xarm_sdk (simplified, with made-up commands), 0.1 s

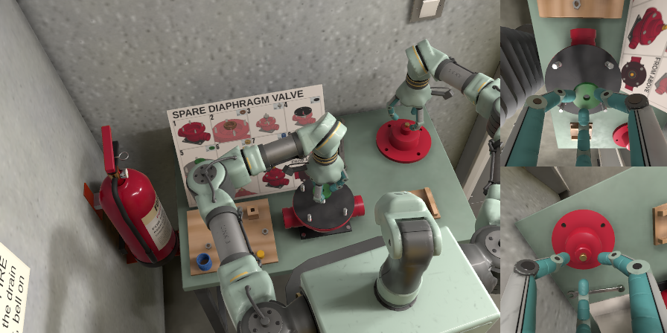R 603 -375 116, 0 1 -100, -49 87 0, 49, tips 0 -32 146, 28 17 146, -28 16 146. L 433 -46 161, 0 0 -100, 93 36 0, 31, tips 0 26 146, 18 -12 145, -20 -11 145. Camera -220 238 1307, 57 -9 -82, -29 -95 -10
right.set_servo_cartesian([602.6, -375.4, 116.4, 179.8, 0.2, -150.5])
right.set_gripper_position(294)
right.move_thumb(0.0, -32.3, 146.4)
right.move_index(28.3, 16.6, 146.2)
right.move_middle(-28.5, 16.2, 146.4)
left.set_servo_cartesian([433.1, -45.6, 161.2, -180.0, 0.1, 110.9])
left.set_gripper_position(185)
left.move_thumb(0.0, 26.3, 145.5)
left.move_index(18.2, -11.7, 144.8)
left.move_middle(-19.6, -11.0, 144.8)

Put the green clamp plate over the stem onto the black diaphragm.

right.set_servo_cartesian([602.5, -375.6, 116.4, 179.8, 0.2, -150.5])
right.set_gripper_position(295)
right.move_thumb(0.0, -32.4, 146.3)
right.move_index(28.3, 16.7, 146.1)
right.move_middle(-28.6, 16.2, 146.3)
left.set_servo_cartesian([428.7, -46.8, 154.4, -180.3, -0.8, 110.9])
left.set_gripper_position(95)
left.move_thumb(0.0, 14.5, 141.1)
left.move_index(5.4, -3.4, 138.0)
left.move_middle(-5.9, -2.8, 137.9)
